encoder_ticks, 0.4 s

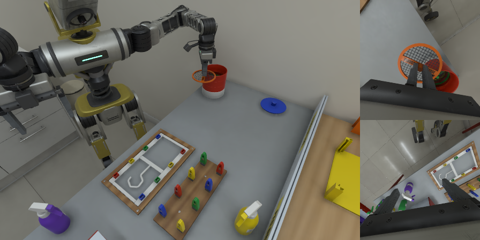R joints 131 49 -102 113 -59 97 -117, 356 -188 314, 0 0 -100, 0 100 0, 110. L joints 86 115 -75 129 98 -97 75, 224 448 187, 0 0 -100, -87 50 0, 13. Torso joints 439. Base. Camera 874 -64 675, -62 35 -70, 52 86 -3
3535,2607,882,3333,1382,3153,716,110,3022,3356,1193,3512,3167,943,2896,13,439,0,0,2048

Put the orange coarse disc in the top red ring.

3536,2607,883,3332,1383,3154,715,110,3034,3439,1184,3363,3144,918,2664,0,438,0,0,2048
